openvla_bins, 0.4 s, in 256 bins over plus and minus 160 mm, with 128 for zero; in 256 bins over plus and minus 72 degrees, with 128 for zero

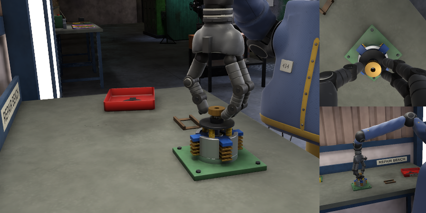R 122 1 808, 3 96 27, 80 14 -58, 41, tips 0 -33 176, 15 31 178, -15 30 178. Base. Camera 347, -4 -96 -27

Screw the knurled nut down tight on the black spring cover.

128 128 128 125 45 106 68 128 128 128 128 128 128 128 128 128 128 128 128
